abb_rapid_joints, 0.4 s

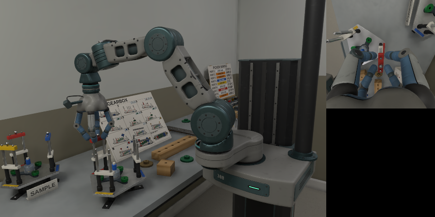R joints 4 67 26 81 -1 73 61, 362 -423 207, 0 0 -100, -67 -74 0, 35, tips 0 -27 157, 29 0 157, 0 27 157, -27 0 157. Torso joints 585. Base. Camera 850 355 492, -72 -65 -22, -66 75 -4
MoveAbsJ [4.5,67.3,25.9,81.0,-0.6,73.0,60.8], vmax, fine, tool0;
g_MoveTo 35.2;
Set_thumb [0.0,-26.8,157.3];
Set_index [28.7,0.0,157.4];
Set_middle [0.0,27.4,157.2];
Set_ring [-27.3,0.0,156.9];
Set_torso [584.8];
Set_base [0.0,0.0,0.0];

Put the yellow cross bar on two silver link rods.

MoveAbsJ [5.4,69.3,20.3,82.2,-1.0,77.3,54.9], vmax, fine, tool0;
g_MoveTo 42.3;
Set_thumb [0.0,-30.7,157.1];
Set_index [31.6,0.0,157.4];
Set_middle [0.0,30.9,157.2];
Set_ring [-30.8,0.0,156.9];
Set_base [0.1,0.0,0.0];
